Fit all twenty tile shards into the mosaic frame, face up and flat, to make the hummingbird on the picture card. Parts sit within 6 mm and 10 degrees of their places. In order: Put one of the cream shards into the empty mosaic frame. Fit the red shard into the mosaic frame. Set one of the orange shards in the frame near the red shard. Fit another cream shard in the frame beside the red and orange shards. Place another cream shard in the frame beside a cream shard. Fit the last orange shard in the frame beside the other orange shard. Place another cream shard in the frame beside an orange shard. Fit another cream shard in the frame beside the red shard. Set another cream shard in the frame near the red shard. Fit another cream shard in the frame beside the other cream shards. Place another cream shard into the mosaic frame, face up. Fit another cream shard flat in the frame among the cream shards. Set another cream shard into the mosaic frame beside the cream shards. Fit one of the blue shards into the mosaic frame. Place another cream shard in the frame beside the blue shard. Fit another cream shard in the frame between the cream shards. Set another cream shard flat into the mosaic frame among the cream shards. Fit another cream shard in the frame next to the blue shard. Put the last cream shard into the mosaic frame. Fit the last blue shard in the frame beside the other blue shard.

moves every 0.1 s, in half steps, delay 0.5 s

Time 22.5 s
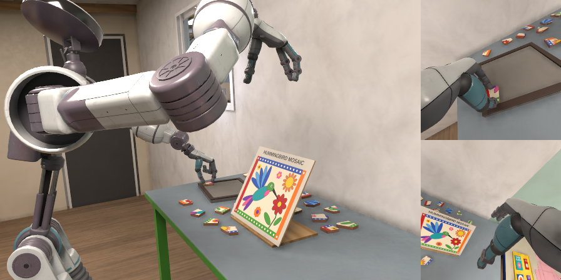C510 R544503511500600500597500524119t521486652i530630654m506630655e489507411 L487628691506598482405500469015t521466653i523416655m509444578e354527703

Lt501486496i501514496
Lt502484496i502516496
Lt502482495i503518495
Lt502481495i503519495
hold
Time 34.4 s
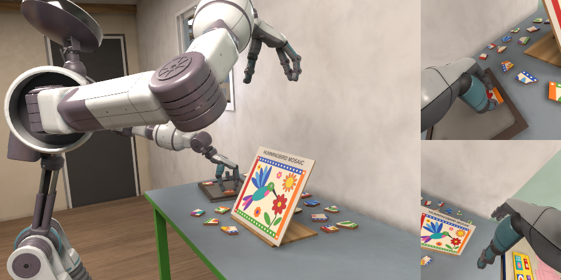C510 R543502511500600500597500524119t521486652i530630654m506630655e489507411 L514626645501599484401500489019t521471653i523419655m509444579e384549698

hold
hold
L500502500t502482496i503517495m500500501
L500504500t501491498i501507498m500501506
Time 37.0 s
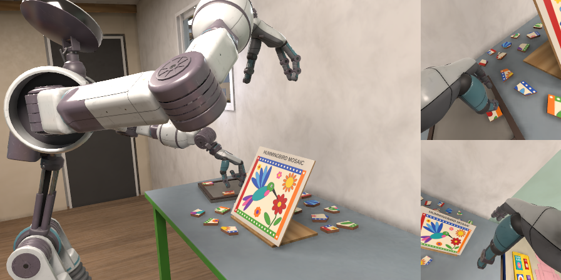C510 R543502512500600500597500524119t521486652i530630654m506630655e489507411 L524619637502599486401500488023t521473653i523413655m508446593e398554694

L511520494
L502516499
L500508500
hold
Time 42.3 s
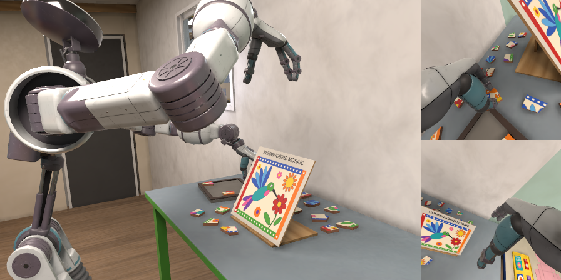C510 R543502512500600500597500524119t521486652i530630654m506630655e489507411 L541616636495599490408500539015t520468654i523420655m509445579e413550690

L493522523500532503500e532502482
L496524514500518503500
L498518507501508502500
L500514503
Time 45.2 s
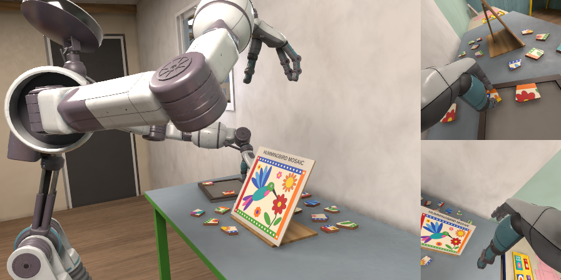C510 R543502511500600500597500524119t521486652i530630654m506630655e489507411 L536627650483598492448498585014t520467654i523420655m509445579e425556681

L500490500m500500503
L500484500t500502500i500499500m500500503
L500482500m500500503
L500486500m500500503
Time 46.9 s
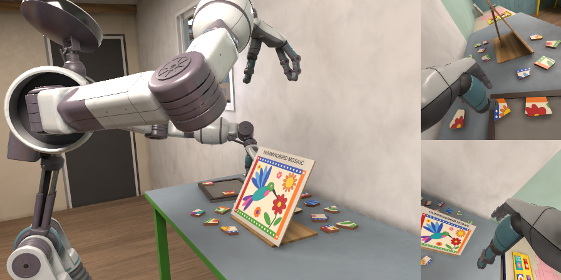C510 R543502512500600500597500524119t521486652i530630654m506630655e489507411 L547618642485599492440498580020t521470653i523414655m508446593e433552677

L546524468502488496500
L528524480502492496500
L511524494
L502516499
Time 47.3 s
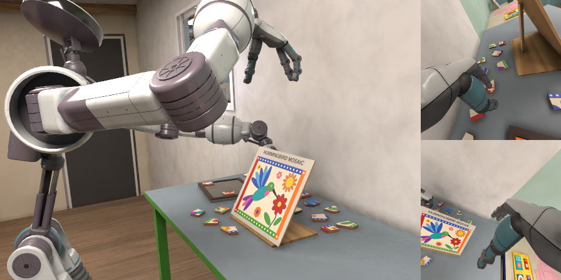C510 R544502511500600500597500524119t521486652i530630654m506630655e489507411 L566618628490599491429499570021t521471653i523413655m509446593e445552668

hold
L500504500
hold
hold
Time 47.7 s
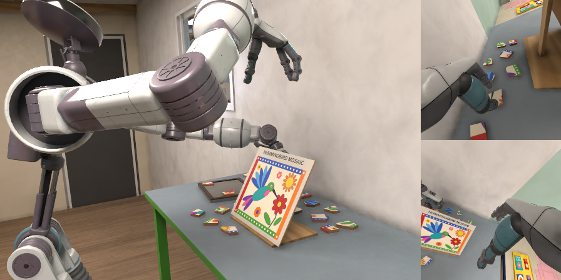C510 R544503511500600500597500524119t521486652i530630654m506630655e489507411 L577623620492599492422499563021t521471653i523413655m509446593e453555659

hold
hold
L499510498500502500500
L498522494
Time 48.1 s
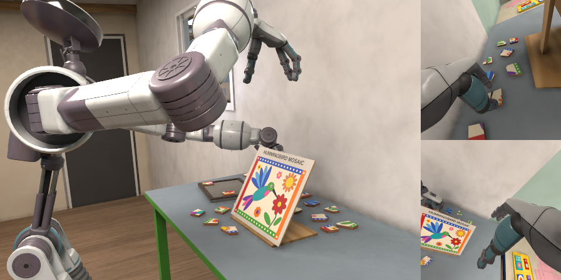C510 R543502512500600500597500524119t521486652i530630654m506630655e489507411 L577625620493599492422500563021t521471653i523413655m509446593e452555658

L498530494500502500500
L500528497
L500520500
L500512500
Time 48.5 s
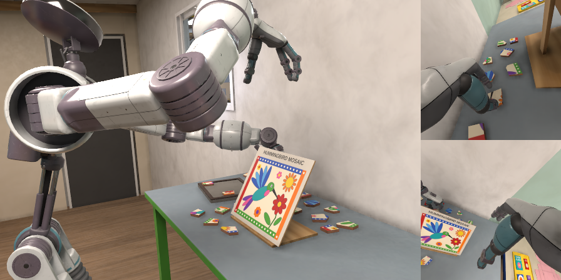C510 R543502511500600500597500524119t521486652i530630654m506630655e489507411 L577625620493599492423500563021t521471653i523413655m509446593e452555658

hold
hold
hold
hold
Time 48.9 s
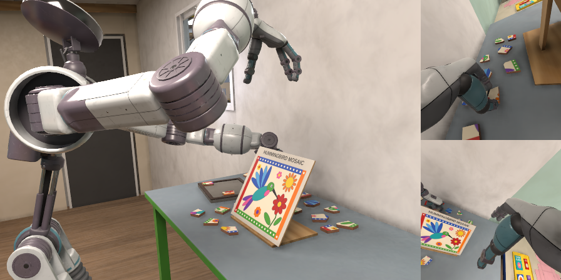C510 R544503511500600500597500524119t521486652i530630654m506630655e489507411 L577631619493599492423500564021t521471653i523413655m509446593e453558656

Lt500498500i500501500
Lt500495500i500504500
hold
Li500504500
Lt500496500i501505500
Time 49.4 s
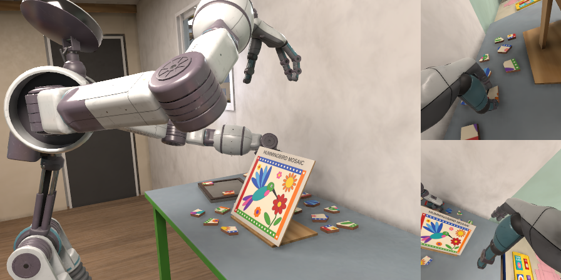C510 R543503511500600500597500524119t521486652i530630654m506630655e489507411 L577631619493599492423500564021t522471653i523413655m509446593e453559656

Lt500496500
Lt500501500i501505500
Lt500497499i500503499
Lt500489497i501510497m500500497
Lt501482495i502516495m500501496
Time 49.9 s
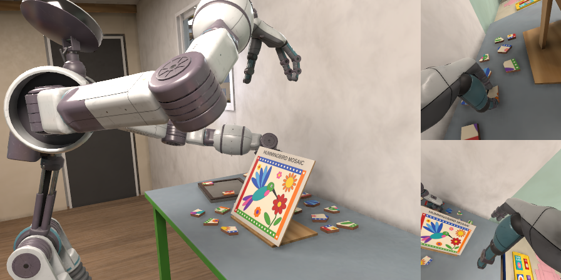C510 R543502511500600500597500524119t521486652i530630654m506630655e489507411 L577631619493599492423500564015t522467653i523418655m509446593e453558656

Lt502479495i503519495
L501496502m500500496
L501488502m500500496
L500476500m500500496
L500468500m500500496
L499468498e500480510
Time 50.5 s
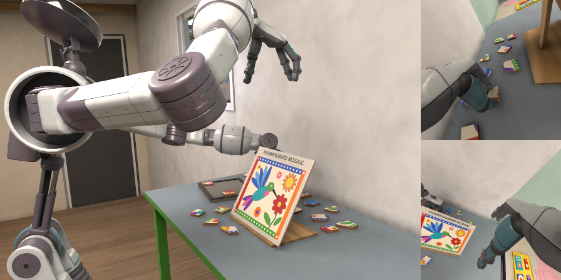C510 R543503511500600500597500524119t521486652i530630654m506630655e489507411 L577631619493599492423500564014t522467653i523419655m509447589e453558656

L499476498m500500496e500484510
L500488500
Lm500499497
hold
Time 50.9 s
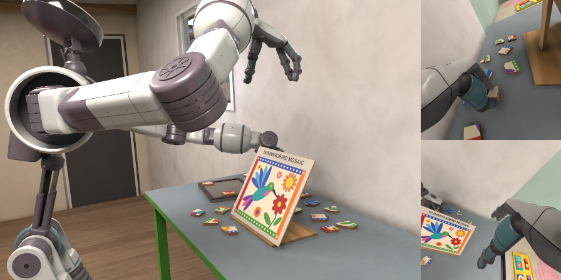C510 R544503512500600500597500524119t521486652i530630654m506630655e489507411 L577628620493599492423500564014t522466653i524419655m509446585e453558657

hold
L496488501500496500500
L491476505500490500500
L480466516500476500500
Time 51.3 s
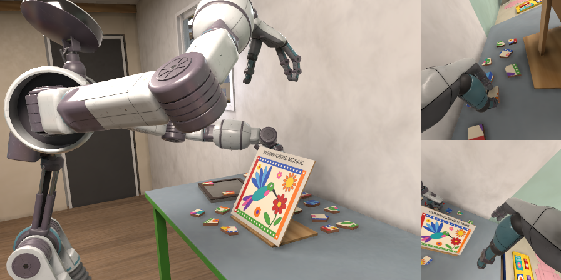C510 R543503511500600500597500524119t521486652i530630654m506630655e489507411 L577624619493599492423500564014t522466653i524419655m509446580e452555659

L466464522498460501500
L456472528497448500500
L450482530497442500500
L448494532498438501500
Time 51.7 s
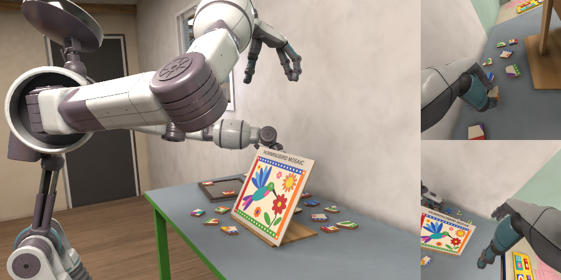C510 R544503511500600500597500524119t521486652i530630654m506630655e489507411 L577621620494600492421500561014t522466653i524419655m509445579e451554661

L450498530498436501500
L450502530498436501500
L450504533498436501500
L451500535500434500500
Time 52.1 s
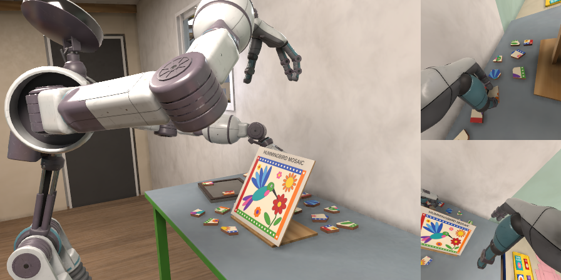C510 R543502512500600500597500524119t521486652i530630654m506630655e489507411 L570616625497599490406500535014t522466653i524419655m509445579e441550672

L450502533500434500500
L450500533500434500500
L450502533500434503500
L450502533500434503500
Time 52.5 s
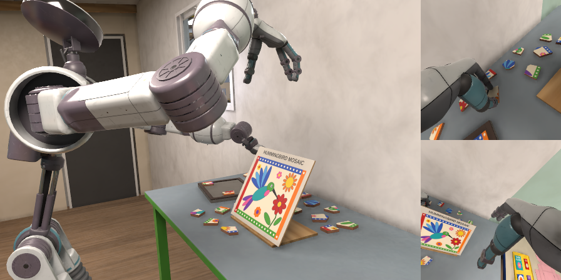C510 R544503511500600500597500524119t521486652i530630654m506630655e489507411 L558615633503599488401500483014t522466653i524419655m509445579e426549684

L450504533501434502500e501512494
L450504533503434503500e506512492
L452500533501432504500e511514488
L451502532501432504500e514518486
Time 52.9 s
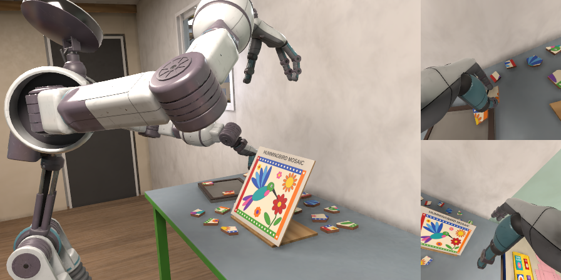C510 R543502512500600500597500524119t521486652i530630654m506630655e489507411 L547615640509599490421501439014t522466653i524419655m509445579e419553686

L451502532501434504500e513518484
L450506530501436504500e513520484
L453504531501436504500e515520483
L457514527501442504500e512524483
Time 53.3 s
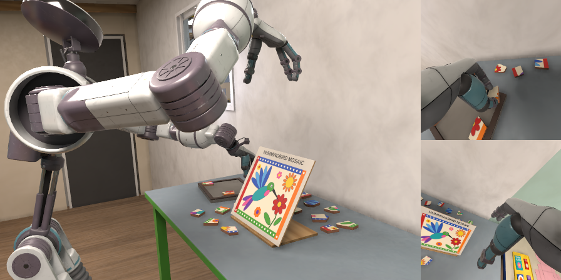C510 R543503511500600500597500524119t521486652i530630654m506630655e489507411 L536615647514599495459501409014t522466653i524419655m509445579e418556685

L466520522501452504500e510524484
L477526513501468504500
L488530507501482504500
L495524504500490503500
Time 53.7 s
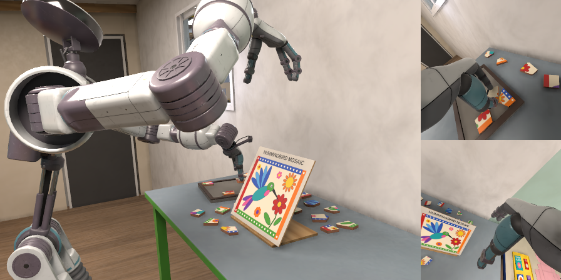C510 R543502511500600500597500524119t521486652i530630654m506630655e489507411 L527615654516599500500500400014t522466653i524419655m509445579e419558684

L498516501
L497510500
hold
hold
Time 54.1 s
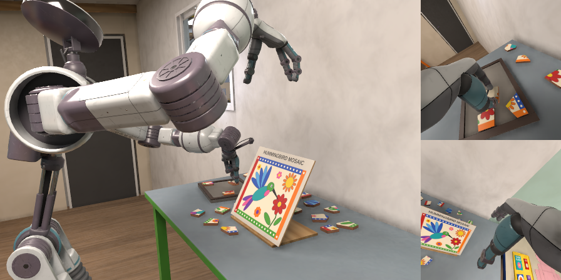C510 R543503511500600500597500524119t521486652i530630654m506630655e489507411 L521619658514599505530501405014t522466653i524419655m509445579e420563681

hold
hold
L500506500502500499500
L500510500
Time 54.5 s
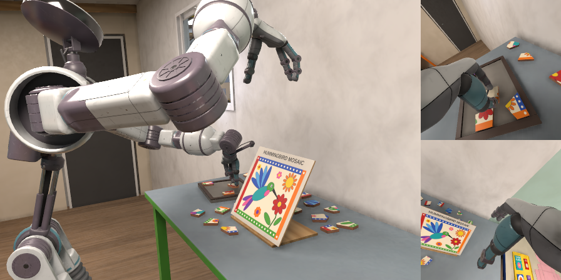C510 R543502511500600500597500524119t521486652i530630654m506630655e489507411 L520622658513599505533501406014t522466653i524419655m509445579e420565680

L500512500
L500512500
L499512498
L499512496
L500508497
L502506499
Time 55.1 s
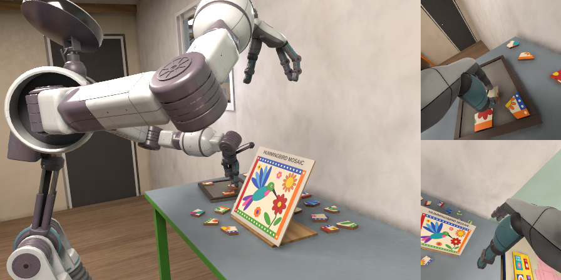C510 R543503511500600500597500524119t521486652i530630654m506630655e489507411 L520624659513599506533501406014t522466653i524419655m509445579e420566680

hold
L500502500
hold
hold
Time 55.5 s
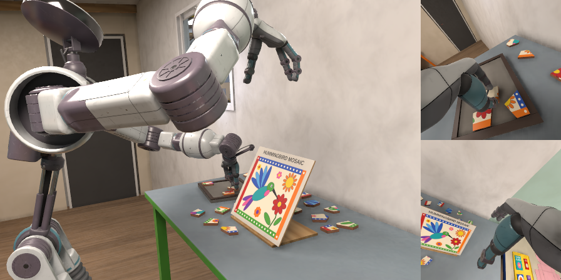C510 R543502512500600500597500524119t521486652i530630654m506630655e489507411 L520626658513599506533501406014t522466653i524419655m509445579e419567679

L500500500t501481495i502519494m500499499
L500502500t501486496i502513495m500500502
Lt500497498i500502498m500500507
Lt500504500i499495500m500503510
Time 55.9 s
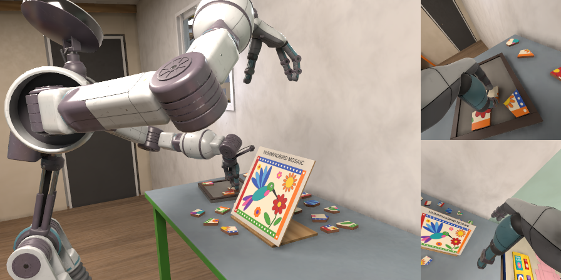C510 R543502511500600500597500524119t521486652i530630654m506630655e489507411 L520627658514599506533501406014t522466653i524419655m509445579e420567679

L500496500t500505500i499494500m500501510
L500490500i499494500m500500506
L500484500i500498500m500499504
L500482500
L500486500
hold
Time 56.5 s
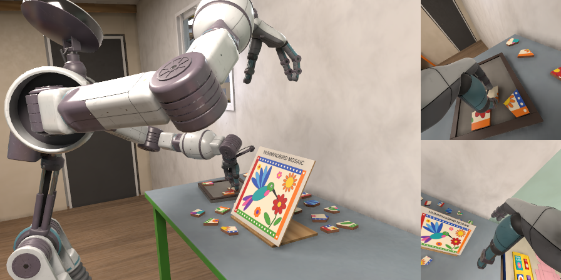C510 R543503511500600500597500524119t521486652i530630654m506630655e489507411 L520627658514599506533501406016t522468653i523416655m509447587e420568679

hold
L500500500
hold
hold
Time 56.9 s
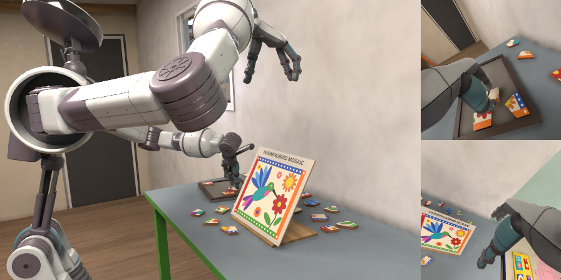C510 R543502511500600500597500524119t521486652i530630654m506630655e489507411 L520624658514599506533501406022t521471653i523412655m509446593e420567679

L507490499500504500500t500499500i500501500e507488502
L520482496500510500500t500495499i500505499m500500499
L546472491500522500500t500498500i500501500m500499500
L571474486500536503500t500497500i500503500
L597480483498550501500t501493499i501507499m500500497e542470489
L613490483498556501500t500501500i500499500m500500501e543472486
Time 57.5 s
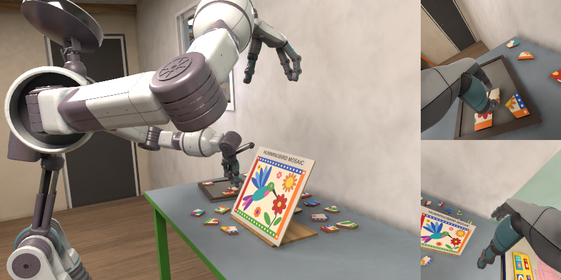C510 R543503511500600500597500524119t521486652i530630654m506630655e489507411 L520624658513599506533501405022t521471653i523412655m509446593e420566680

L619496481500560500500e545478479
L617500479500560500500e544482477
L617500479499560498500e542482476
L613502480499556498500e543486473
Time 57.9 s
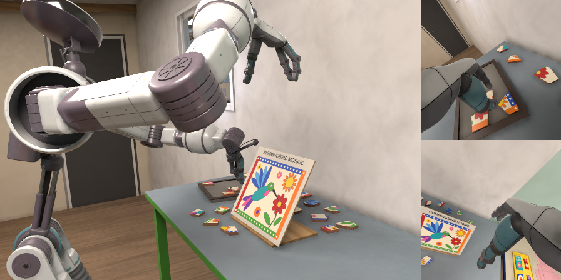C510 R543502511500600500597500524119t521486652i530630654m506630655e489507411 L532618656513599503513501401017t521468653i523416655m509445592e427561678

L598508485499550496500e537492473
L578518488499540496500e528500474
L551524492499526496500e519504479
L529526494500516497500
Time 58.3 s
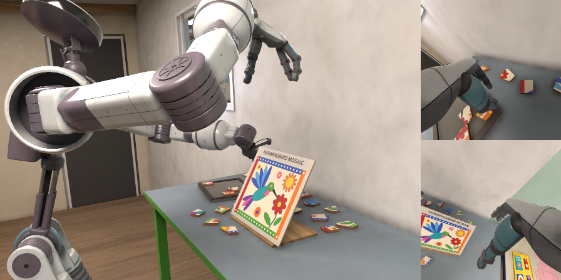C510 R543503511500600500597500524119t521486652i530630654m506630655e489507411 L557618651510599497470501405019t521469653i523414655m509446593e438556672

L512522498
L503516500
L501508502
hold
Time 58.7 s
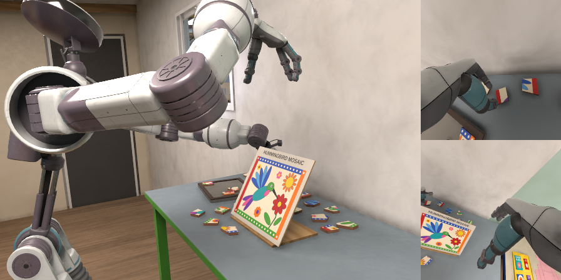C510 R544503511500600500597500524119t521486652i530630654m506630655e489507411 L575620648507600494442500418019t521469653i523414655m509446593e444555667

L500500500
hold
hold
hold
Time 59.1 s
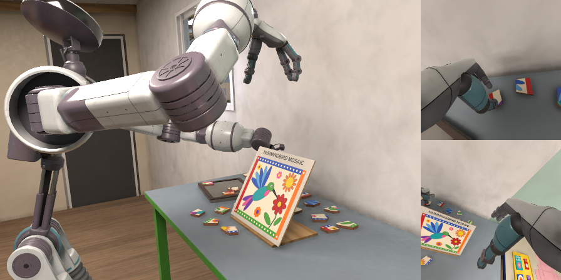C510 R543503512500600500597500524119t521486652i530630654m506630655e489507411 L578624647508600494437500423019t521469653i523414655m509446593e446556664

L500512500
L498524501500502500500
L498530501
L500528500
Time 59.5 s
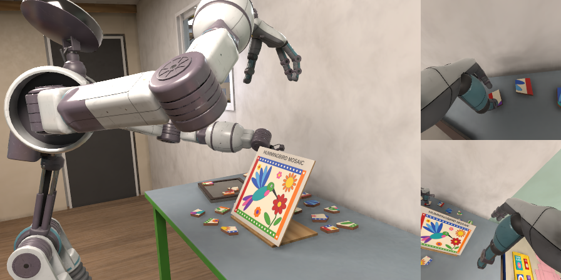C510 R543503511500600500597500524119t521486652i530630654m506630655e489507411 L579624648508599494437500423019t521469653i523414655m509446593e446557665

L500520500
L500512500
L500504500
hold
hold
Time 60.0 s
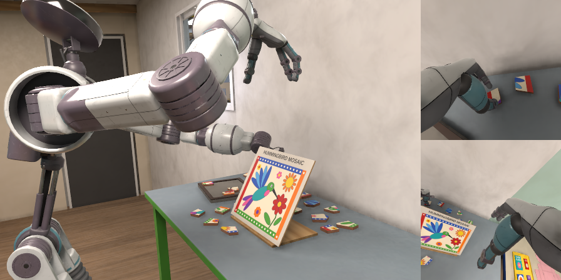C510 R543503511500600500597500524119t521486652i530630654m506630655e489507411 L578629648508599494436500423019t521469653i523414655m509446593e446559663

Lt500501501
hold
L500504500t500497500i500504500m500500498
Lt500499500i500501500m500500499
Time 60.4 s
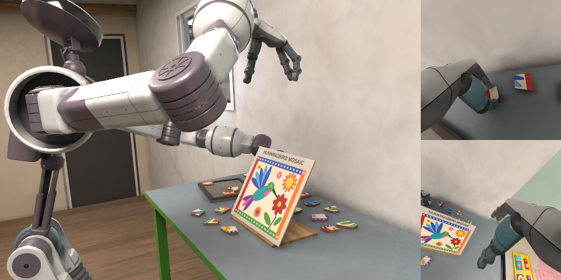C510 R543502511500600500597500524119t521486652i530630654m506630655e489507411 L578631648508599494436500423019t521469653i523414655m509446593e446560663

Lt500496500i500504500
L500504500500500500500t500495500i500504500
hold
Lt500495500i501505500
L500506500t500499500i501505500
Li501506500
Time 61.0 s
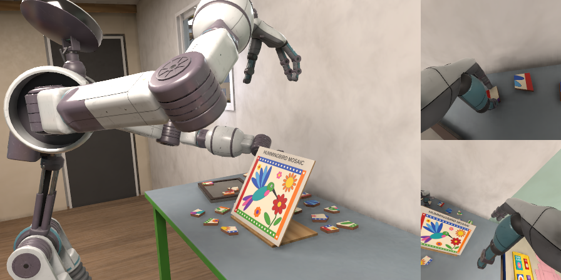C510 R543503511500600500597500524119t521486652i530630654m506630655e489507411 L578631648508599493436500423017t521468653i523416655m509446592e446560663

Li501506500
Lt500495499i500504499
Lt501487497i502510497m500500498
Lt501480495i502517494m500501496
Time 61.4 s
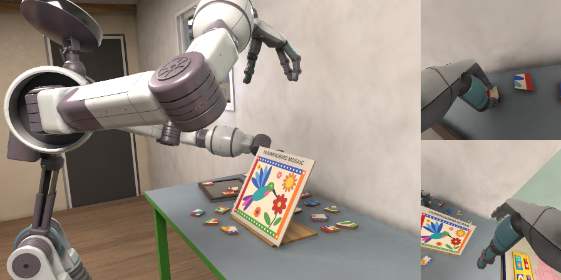C510 R543502511500600500597500524119t521486652i530630654m506630655e489507411 L578631648508599493436500423013t521466654i523420655m509446592e446560663

Lt502478494i503520494
Lm500500496
L500500500m500500496
L500490500m500500496
L500478500i503520493m500500496
L500468500
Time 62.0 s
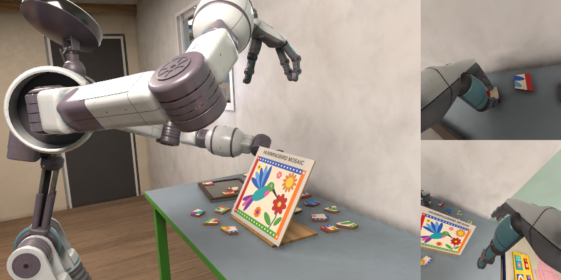C510 R543503511500600500597500524119t521486652i530630654m506630655e489507411 L578631648508599494436500423012t521466654i523421655m509446589e446560663

L500470500m500500496e502482509
L499478498
L499488498
Lm500499498
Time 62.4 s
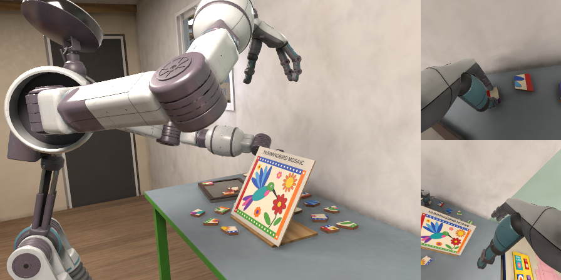C510 R544503512500600500597500524119t521486652i530630654m506630655e489507411 L578630648508599494436500423012t521466654i523421656m509446585e446559663

hold
hold
L494490505500502500500
L482478512500504500500
